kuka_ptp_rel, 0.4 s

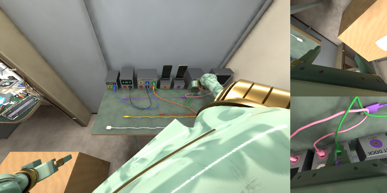R joints -11 45 33 62 64 -59 12, 283 -746 53, 38 -32 -87, 64 77 0, 16. L joints -1 24 -11 131 59 -116 53, 372 240 144, 40 -9 -91, 19 98 -1, 110. Torso joints 429. Base. Head -40 51. Camera 95 -46 660, 48 -40 -78, -64 -77 0

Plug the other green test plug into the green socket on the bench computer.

R: PTP_REL {A1 1.50, A2 0.43, A3 -0.76, A4 -1.78, A5 0.12, A6 0.29, A7 -0.90}
R: GRIP(0.0)
L: PTP_REL {A1 0.22, A2 -0.14, A3 -0.18, A4 -0.13, A5 -0.03, A6 -0.22, A7 0.13}
